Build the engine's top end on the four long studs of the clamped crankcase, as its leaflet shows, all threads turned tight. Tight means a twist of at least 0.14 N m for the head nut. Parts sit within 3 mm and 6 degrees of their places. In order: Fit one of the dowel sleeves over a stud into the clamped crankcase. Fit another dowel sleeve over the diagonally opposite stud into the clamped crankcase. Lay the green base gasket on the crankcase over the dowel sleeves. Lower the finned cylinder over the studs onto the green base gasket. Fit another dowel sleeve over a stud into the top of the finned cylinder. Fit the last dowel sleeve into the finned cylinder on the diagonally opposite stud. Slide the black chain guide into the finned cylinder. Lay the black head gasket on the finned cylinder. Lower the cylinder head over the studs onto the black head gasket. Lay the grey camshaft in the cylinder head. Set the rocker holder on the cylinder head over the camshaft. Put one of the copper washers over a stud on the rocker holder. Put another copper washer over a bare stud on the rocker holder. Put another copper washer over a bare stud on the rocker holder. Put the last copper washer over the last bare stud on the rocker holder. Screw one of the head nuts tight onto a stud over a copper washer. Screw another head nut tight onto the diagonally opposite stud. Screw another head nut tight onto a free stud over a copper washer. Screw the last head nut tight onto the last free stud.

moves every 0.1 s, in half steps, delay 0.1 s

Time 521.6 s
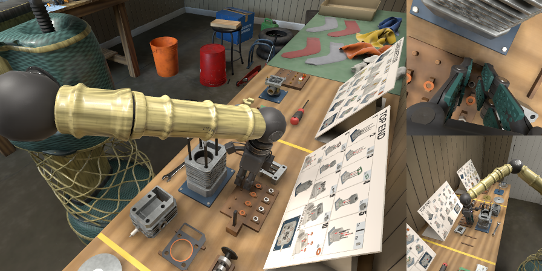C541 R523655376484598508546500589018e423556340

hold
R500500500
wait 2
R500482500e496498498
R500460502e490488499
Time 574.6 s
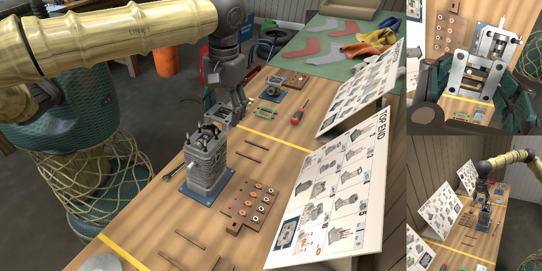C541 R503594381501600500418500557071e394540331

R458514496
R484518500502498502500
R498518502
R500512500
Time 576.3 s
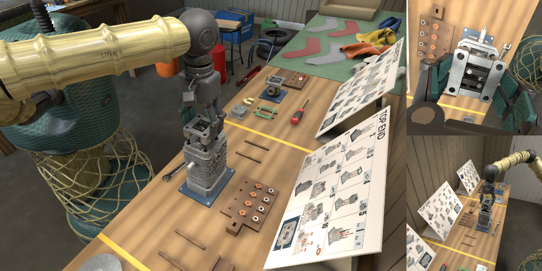C541 R493603380500600501417499555071e386543325

R500508500
R500508500
R500508502e502508496
R500508502e502508496
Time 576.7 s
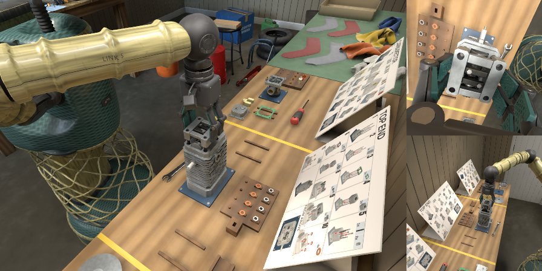C541 R493605380500600501417499555071e386544324

R500508502e502504498
R500506502e502502498
R500508502e502504498
R500508500
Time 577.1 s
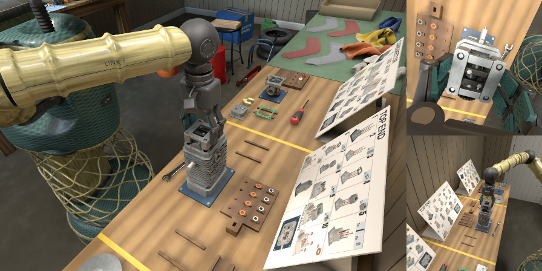C541 R493607380500600501417499555071e386545324

R500508500
R500508502
R500508502
hold
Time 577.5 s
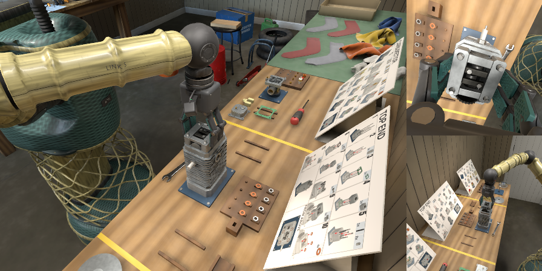C541 R493609380500600501417499555071e386546323

hold
R500502500500500500514
hold
hold
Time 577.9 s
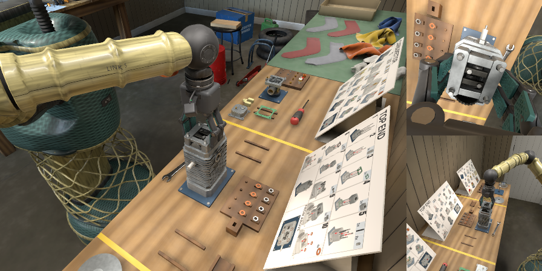C541 R493610380500600500417499555076e387546323

hold
hold
hold
R500480502
R502458500500502500494
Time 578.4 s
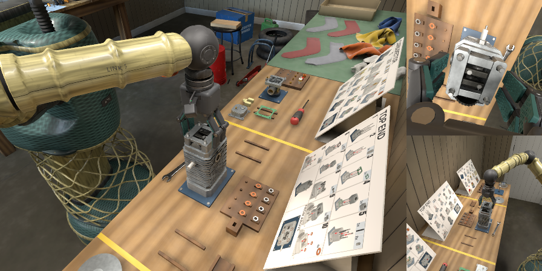C541 R493610380500600501417499555086e387546323

R509434495500516500500e499476514
R522426486500534500476e504470521
R541448470498560500500e517470528
R556478460498584502475e529472531
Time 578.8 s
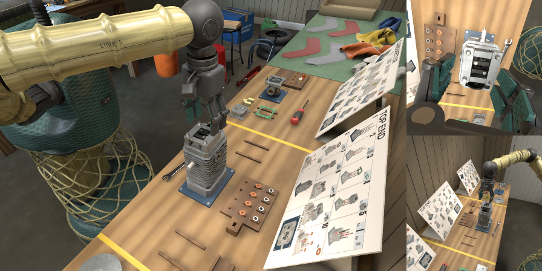C541 R496596377500600501429500570061e386541326

R565500454500594500500e535478532
R565514456500594500483e537484530
R559542458498590500500e540494524
R554572461498582500500e541506516
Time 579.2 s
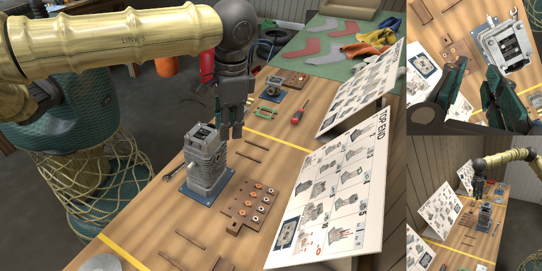C541 R510597367499600501491499600033e394536333

R541598470498560498500e536518506
R526614481498540498500e531528495
R520618486498532498500e529534491
R520620486500530498500e531536493
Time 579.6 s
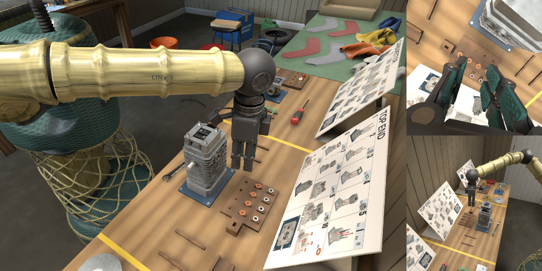C541 R518619361499600500533500594033e402540335

R517614488500528500500e533536495
R515604489500524500500e530534497
R511580491500518498500e524528498
R507554495500512498500e514520497
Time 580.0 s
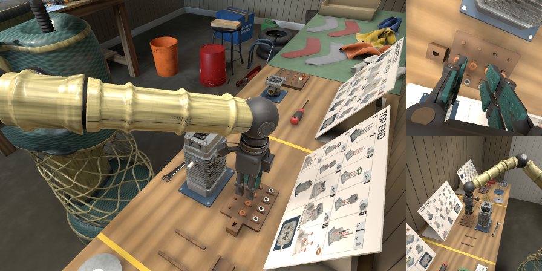C541 R522642358499600500551500586033e410548334

R504530498498508498500e508510499
R502516500
R500506502500502500500
hold
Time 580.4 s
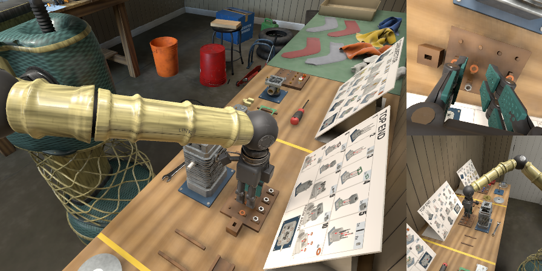C541 R523648358500600500556500583033e412550334

R500500500
hold
R500502502500500500490
R500514502
R500528500500498500492
